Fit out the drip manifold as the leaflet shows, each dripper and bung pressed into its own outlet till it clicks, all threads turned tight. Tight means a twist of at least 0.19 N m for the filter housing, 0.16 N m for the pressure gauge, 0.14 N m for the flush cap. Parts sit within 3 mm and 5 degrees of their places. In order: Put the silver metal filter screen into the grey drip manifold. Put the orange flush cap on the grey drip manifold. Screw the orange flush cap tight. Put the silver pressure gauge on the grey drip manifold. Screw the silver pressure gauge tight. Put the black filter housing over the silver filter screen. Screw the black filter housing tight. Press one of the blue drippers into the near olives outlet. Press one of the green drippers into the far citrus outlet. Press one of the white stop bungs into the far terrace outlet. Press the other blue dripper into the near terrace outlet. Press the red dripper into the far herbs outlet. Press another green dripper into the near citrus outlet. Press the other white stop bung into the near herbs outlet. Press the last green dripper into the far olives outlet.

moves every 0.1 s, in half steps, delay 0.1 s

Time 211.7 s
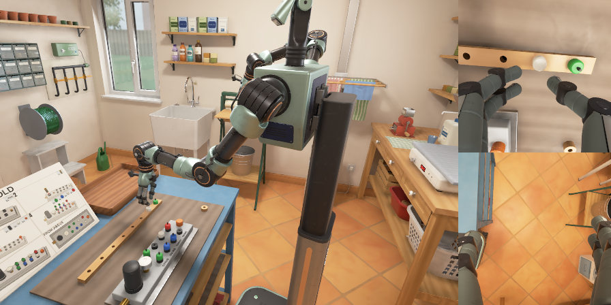C523 R516575607471590533515471594126t500425646i512574647m488574647e608498600 L415664499497600501526499597030t500524645i512477647m488477646e485603457

L500504503
hold
L501498496
hold
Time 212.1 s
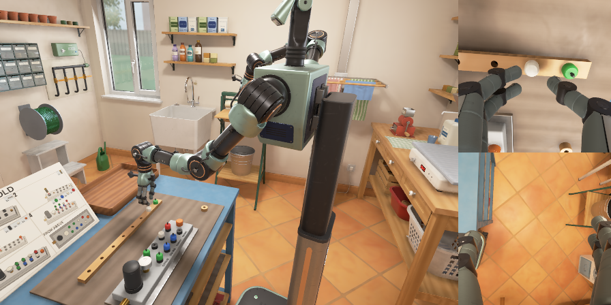C523 R516575607471590533515471594126t500425646i512574647m488574647e608498600 L414666502500600500526500597030t500524645i512477647m488477646e482600460

hold
L498514496500502500500
L499530494
L501538493
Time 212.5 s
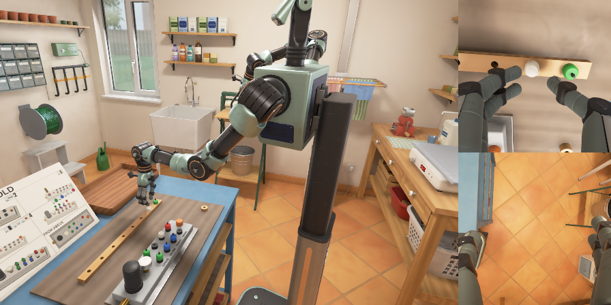C523 R516575607471590533515471594126t500425646i512574647m488574647e608498600 L414667502500600500526500596030t500524645i512477647m488477646e481599460

L501534496t500498500i500502500m500502500
L500528497t500497499i500503499
L501518498t500499500i500502500
Lt500497499i500503499m500502499
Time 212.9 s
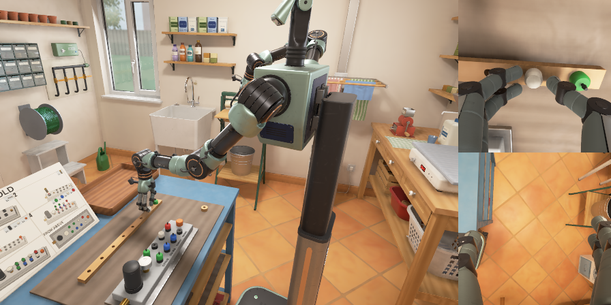C523 R516575607472590533515471594126t500425646i512574647m488574647e608498600 L413675501500600500527500596027t500522645i512478647m488478646e480598460

Lt500501500i500499500m500499500
Lt500497499i500502499m500502499
Lt500499501i500502501m500502501
Lt500497501i500504501m500503501
Lt500497501i500504501m500503501
